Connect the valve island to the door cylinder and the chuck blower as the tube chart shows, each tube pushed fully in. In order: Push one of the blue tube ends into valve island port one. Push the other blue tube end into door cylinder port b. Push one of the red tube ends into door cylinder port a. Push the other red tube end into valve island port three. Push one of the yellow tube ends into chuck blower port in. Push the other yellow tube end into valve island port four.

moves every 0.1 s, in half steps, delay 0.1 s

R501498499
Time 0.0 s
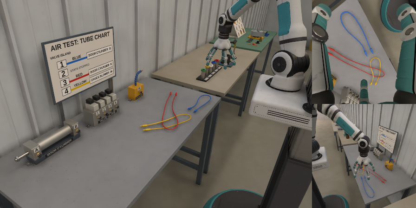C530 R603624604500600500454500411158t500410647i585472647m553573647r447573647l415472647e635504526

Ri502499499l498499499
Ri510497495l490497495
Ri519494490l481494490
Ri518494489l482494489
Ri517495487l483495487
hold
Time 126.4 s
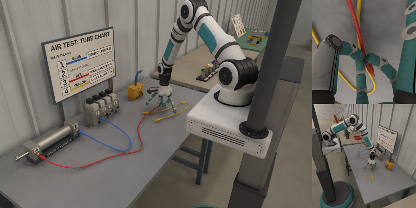C530 R516687575500600500549500587005t500486629i597468642m511503633r495496633l403469641e543540526

Rt500504497l506502503
Ri498501501l505502503
Ri498501501r511496492
Ri497501501
R501510498
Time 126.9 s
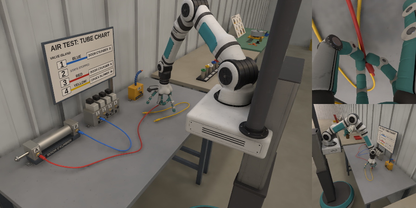C530 R516686575500600500549500587005t500486630i593470644m511503633r495496633l410471645e544538525

R501528498i498501501
R501538498i498501501
R501536498
R501524498
R503512497
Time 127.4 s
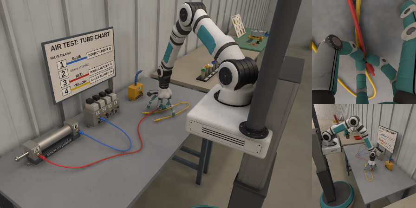C530 R516693575500600500549500587005t500486630i590471645m511503633r495496633l410471645e543543527

Rt500506495m487494491r512495490
Rt500508494m486492489r513493488
Rt500510493m486490488r512491487
Rt500508494i503499499m488492490r511494489l498499499
Rt500505498i505498498m492498495r505502495l489496494
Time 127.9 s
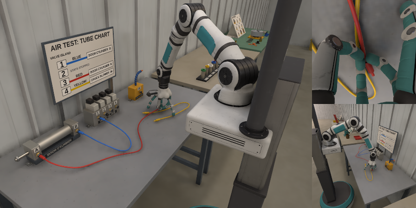C530 R516693575501600498549501587005t500486630i590471645m511503633r495496633l410471645e542545528

R503502497t500501502i514495491m497505499r498512500l484495490
R503490497t500498503i514495491m500507500r496514500l480494486
R501466498i514495489m499506499r497515501l486496490
R503446497t500493503i511496491m500507498r495515501
R501438498t500492500i505499496m502508499r495510500
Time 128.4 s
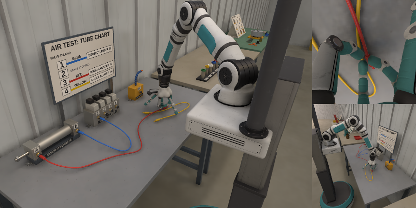C530 R517690575500600500549500587013t500485633i608465634m510510633r491511632l389464631e543542527

R501440498t500491500m504509500r495508500l499499499
R501458498t500491500i503499497m505509501r495507501
R501480498m504506501
Rr498503500
hold
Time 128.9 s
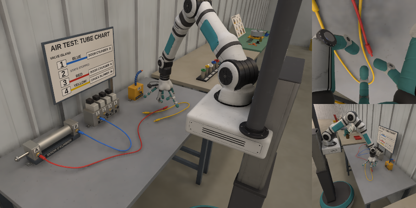C530 R517679575500600500549500587038t500473633i613463629m515522633r484522633l387463629e546534522

hold
R487496484500496500500
R467492462500488500500
R444492436500478500500
R425494418500470500500
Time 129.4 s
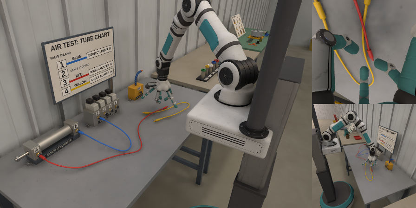C530 R512678569500600500544500590040t500473633i613463629m516523633r484523632l387463629e544533520

R415496409500464500500
R413500405500464500500
R427504419500470500500
R447506442499478502500
R470506467499488502500
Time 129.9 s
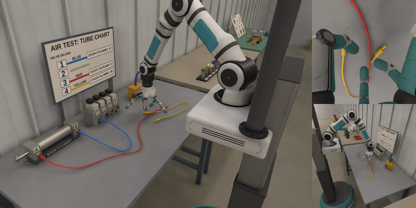C530 R491679547501600501515499599040t500473633i613463629m516523633r484523632l387463629e531530508

R489502488
hold
R503498500
hold
R501516498
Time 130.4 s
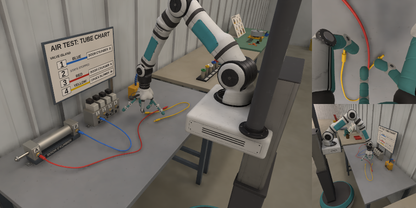C530 R488679544500600500512500599040t500473633i613463629m516523633r484523632l387463629e529531506

R503542497
R504560495
R503560497
R501550498
R501538498
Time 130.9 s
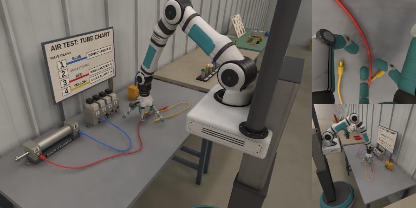C530 R488692543500600500512500599040t500473633i613463629m516523633r484523632l387463629e525539510

R504522498
hold
hold
hold
R500502500500502500500
R500504500t500503500m499498500r501499500
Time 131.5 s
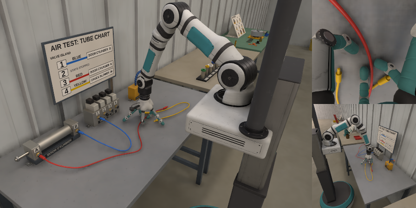C530 R489696543500600500512500599040t500473633i613463629m516523633r484523632l387463629e523543511

Rt500506500m497495500r503496500
R503500500
Rt500505500m497496500r503496500
Rt500504500m497496500r503496500
Rt500504500m497496500r503496500
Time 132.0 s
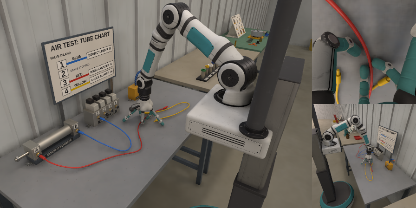C530 R488697543500600500513500599029t500479633i613463629m513518633r487519633l387463629e523543512

Rt500504500m497496500r503496500
Rt500505500m497496500r503496500
Rt500505500m497496500r503496500
Rt500505500m496496500r503495500
Rt500505499m496496499r504495499
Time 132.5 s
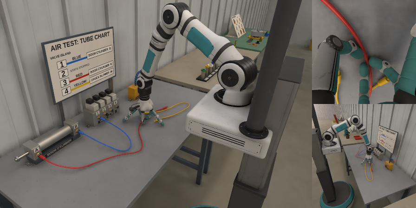C530 R488697543500600500513500599017t500486633i613463629m510513633r489514633l387463629e523543512

Rt500506500m495496499r504495499
Rm495495499r501499499
Rt500504497i499500501m496497497r504496497
Rt500512489i496502504m491490490r509489490l503501503
Rt500518482i494502505m488485484r514484484l506502505
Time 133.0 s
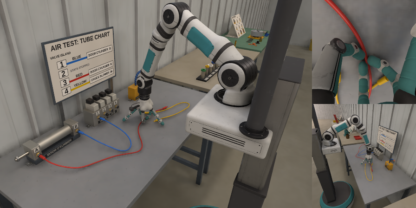C530 R488696543500600500513500599012t500489634i613463629m509511635r489512635l387463629e523543512

Rt500518483i494502505m486485483r514484483l506502505
R503492497i494502505m487485484r513487486l506502505
R503486500t500514486i494502505r511493491l506502505
R502488501t500514486i494502505r511493490l506502505
Ri494502504l506502504
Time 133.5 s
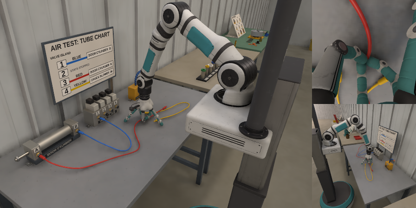C530 R488696543500600500513500599001t500495630i605466636m507510632r492502629l395466636e523542511

Ri494502504l506502504
hold
Ri495502503l505502503
hold
Ri495501503
Ri495501503l504502502
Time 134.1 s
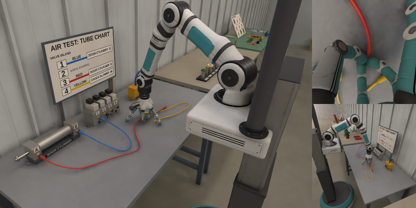C530 R488695543500600500513500599001t500495630i597468641m507510633r492502629l403469642e523542511

Rl504501502
Ri496501502l505502503
Rl505502503
hold
R500484503i496502502l504501502
R498456506500498500500i495502503
R495426506500496500500i496501502l503501501
R497406503500494500500i496501502l503501501
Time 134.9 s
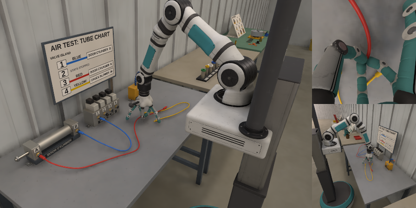C530 R488689544500600500512500599001t500495630i593470644m507510633r492502629l408470644e525539510

R498396496500488500500i498501501
R500394487500480500500i498501501m488483484
R501398474500470500500
R500404460498458499500
R502424442498446499500
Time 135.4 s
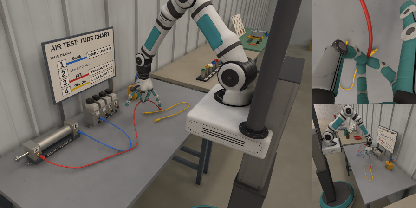C530 R487662540500600500493499600001t500495630i589471645m507510633r492502629l411471645e534521499

R506454421500438500500
R514486409500436500500
R522510403498440499500r512493489
R526528404498448499500
R531540408500460500500
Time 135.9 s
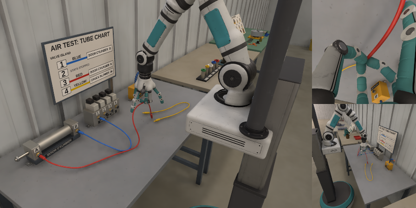C530 R490656518500600500441500581001t500495630i589471645m506510633r492502629l411471645e541511486

R531552417500470500500
R529564425497480500500
R529576435497486500500
R527584444500490500500
R526588451
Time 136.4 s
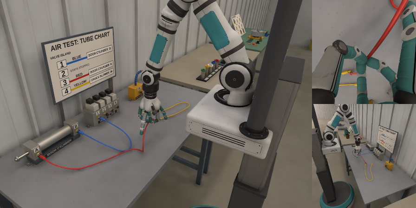C530 R498673498501600500425500566001t500495630i589471645m506510633r492502629l411471645e533514482

R526590454499498502500
R524582463
R519566474
R513544485
hold
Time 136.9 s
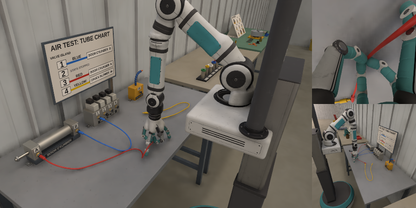C530 R503694488500600500424500564001t500495630i590471645m506510633r492502629l410471645e516529483

hold
R504508498
hold
Rt500512488i502499499m490485486r509493491l499499500
Rt500503495i508497495m495492493r504500497l492497496
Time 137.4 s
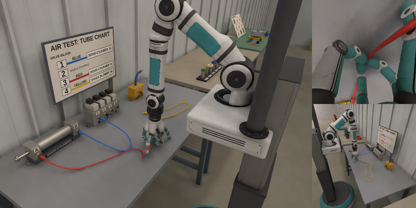C530 R503694488500600500424500564001t500495630i590471645m506510633r492502629l409471644e515531483

R504504498t500496500i520493487m499497498r500504501l484494490
R504496498t500489502i516494490m503503500r497510503l481493487
R506476500t500493503i513495490m501501500r499508505
R504452501t500491503i508497493m503504500r499512504l492498493
R504436501t500493501m505506500r497513503
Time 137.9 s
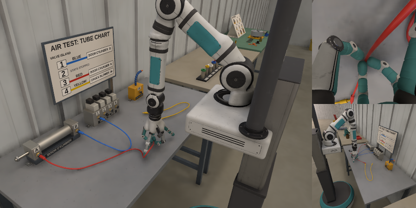C530 R503692487500600500423500564011t500486632i608465633m508512633r491509632l390464632e516529483

R502428501t500491500m507509500r494515502
R502442501t500491499m507510499r493512500
R503472500t500493500m505506500r495505499
Rm502503500r497500499
R502500501t500498500r499498500
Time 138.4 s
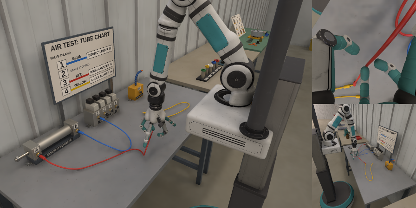C530 R504679487500600500423500564040t500473633i612463629m516522632r484524633l387464629e527517479

hold
hold
hold
hold
hold
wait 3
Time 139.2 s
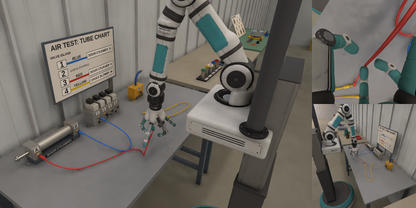C530 R503679487500600500424500564040t500472632i612463629m516523632r483523633l387464629e527517479

hold
hold
R503500500500488500500
R502502501500474500500
R502506501500464500500
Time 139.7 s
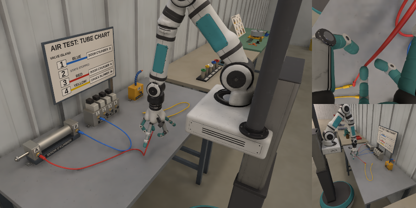C530 R503679487500600500421500562040t500472632i612463629m516523632r483523633l387464629e527518479

R504508501500458500500
R504510501502450501500
R503510500500446503500
R503508500500444500500
R503504503500446500500
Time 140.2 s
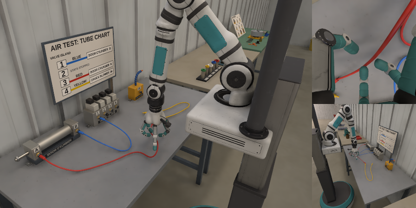C530 R503682487500600500403500525040t500472632i612463629m516523632r483523633l387464629e524519480

R502496507500456500500
R502486513500470500500
R499470526
R499458538500502500500
R495456549500512500500
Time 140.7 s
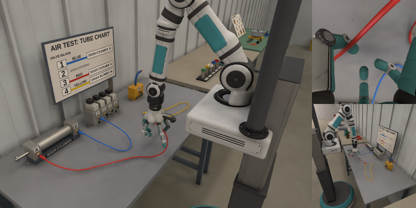C530 R503679490500600500400500491040t500472632i612463629m516523632r483523633l387464629e527518481

R497462550500516500500
R498478533500512500500
hold
R503498500
hold
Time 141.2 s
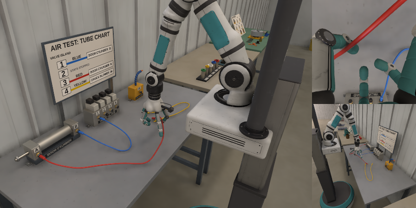C530 R502672499500600500400500500040t500472632i612463629m516523632r483523633l387464629e534514483

hold
hold
hold
hold
hold
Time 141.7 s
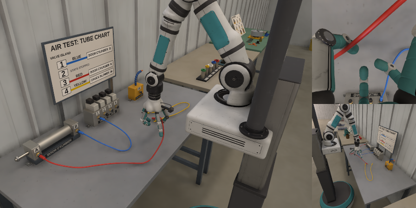C530 R502672499500600500400500500040t500472632i612463629m516523632r483523633l387464629e534514483

hold
hold
R485482496
R465464491
R457462489
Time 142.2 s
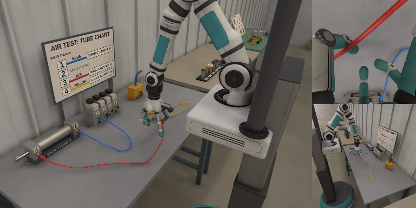C530 R501671499500600500400500500040t500472633i612463629m516523632r483523633l387464629e534513482

R459470489
R477484493
R493492499
R503498500
hold
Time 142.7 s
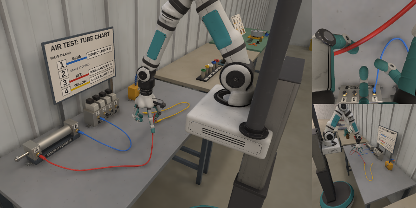C530 R492665496500600500400500500040t500472633i612463629m516523632r483523633l387464629e535511478

hold
hold
R497476503t500503500m499498500r502498500
R489456504t500505500m498496500r503496500
R478448505t500505500m497496500r503496500
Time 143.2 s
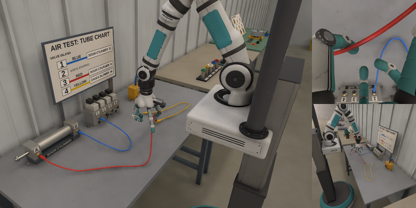C530 R492663497500600500400500500039t500473633i612463629m516522632r484522633l387464629e536511477

R466452506t500505500m497496500r504495500
R457458508t500504500m497496500r503496500
R452464507t500504500m497496500r503496500
R449468507t500504500m497496500r503496499
R448472508t500504500m497496500
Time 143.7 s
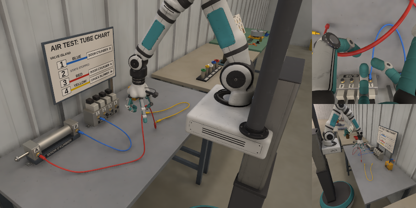C530 R482651498500600500400500500024t500480633i612463629m512516632r489516633l387464629e540508475

R454476508t500504497i499501501m498497498r503496497l502500502
R461482506t500501500i501500500m499499500r500499500l500499500
R478490505t500502499i500500501m499498499r501499499l501500500
Rt500506496i495501504m496495496r503496497l503501503
Rt500501500i499500500m500499500r500500501l499500500
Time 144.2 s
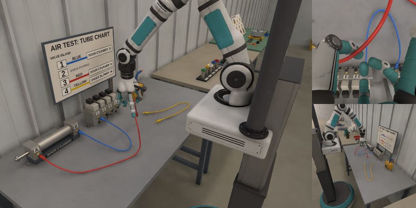C530 R470646499500600500400500500015t500484632i613463629m509513632r491512631l388463630e536510475

R503496500t500498502i502500498m501501502
Rt500496504
Rt500497502
hold
hold
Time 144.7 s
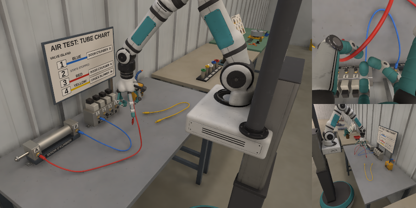C530 R470646499500600500400500500014t500484633i612464629m509512632r491512632l388464630e537510475

hold
Rt500501500
hold
Rt500501499
Rt500501499
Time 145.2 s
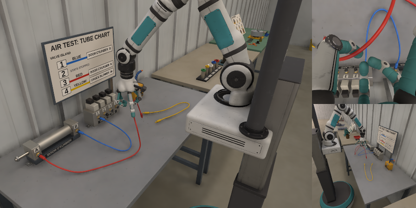C530 R470646499500600500400500500015t500484634i613464629m509512633r491512632l388464630e537510475

hold
hold
hold
hold
Rt500501499
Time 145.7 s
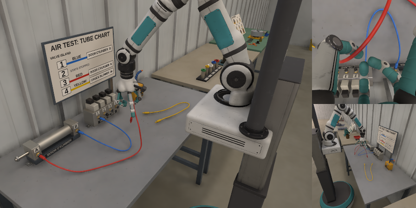C530 R470646499500600500400500500014t500484633i613464629m509512633r491512632l388464630e537510475

hold
hold
hold
hold
hold
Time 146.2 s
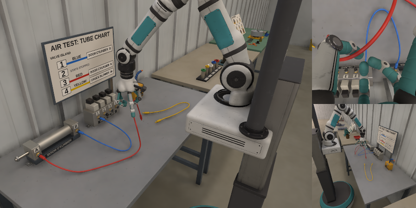C530 R470646499500600500400500500014t500485632i613464629m509512633r491512632l388464630e537510475

hold
hold
hold
hold
Rt500500501
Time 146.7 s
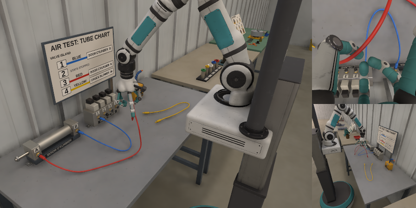C530 R470646499500600500400500500014t500485632i613464629m509512633r491512632l388464630e537510475

hold
hold
hold
hold
Rt500500499
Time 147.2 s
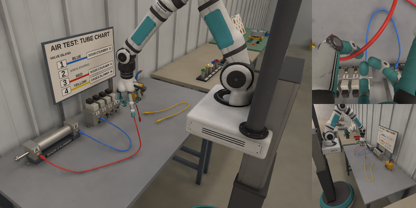C530 R470646499500600500400500500014t500485633i613464629m509512633r491512632l388464630e537510475

hold
hold
hold
hold
hold
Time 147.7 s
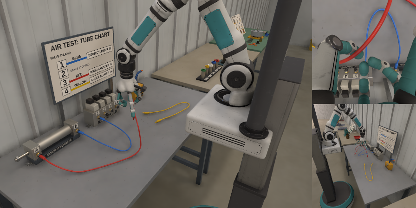C530 R470646499500600500400500500014t500485632i613464629m509512633r491512632l388464630e537510475

hold
hold
hold
hold
R518520507
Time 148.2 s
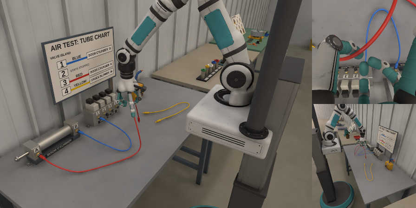C530 R470646499500600500400500500014t500485632i613464629m509512633r491512632l388464630e537510475

R534542516
R548552517t500499500
R555548513m500501500r499501500
R564542502t500499500
R569536496t500498500m501502500r499502500
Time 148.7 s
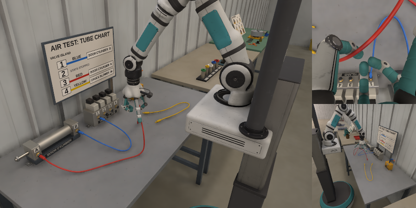C530 R478656502500600500400500500015t500484633i613464629m509512633r491512632l388464630e535512478

R570534491t500499500
R568538487t500499500r499502500
R564544483t500498500m502502500r498502500
R558548484r499501500
R554552483t500496500m503503500r498503500
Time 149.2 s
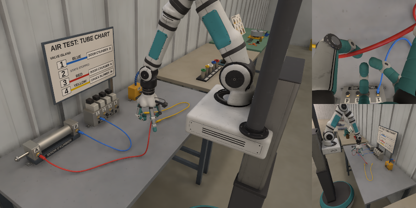C530 R496667500500600500400500500020t500482633i613464629m510514633r490515632l388464630e535512481

R550556482t500499500m501501500r499501500
R544562479t500496500m502504500r497504500
R535564480t500499500m501502500r499502500
R528558482t500496500m503504500r497504500
R523548488t500499500m501501500r499501500
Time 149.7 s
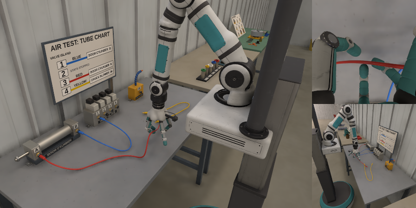C530 R508683495500600500400500500029t500478633i613464629m513518633r487518632l388464630e526521486

R517532496t500496500m502503500r498503500
R513516500t500498500m501501500r499501500
R512506505t500495500m503504500r497504500
R515504507t500499500m501501500r499501501
R516502509t500496500m502503500r497503501
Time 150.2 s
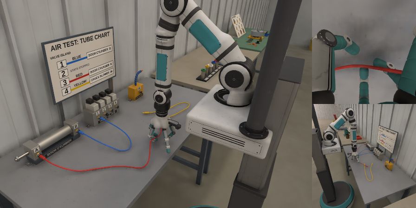C530 R512691494500600500400500500037t500473633i613464629m516521633r485521632l388464630e520527489

R516498509t500499500m501501500r499501500
R515494507t500496500m503504500r497504500
R513488509t500493504m504506504r496506504
R509478508t500491508m505508508r495508508
R508466506
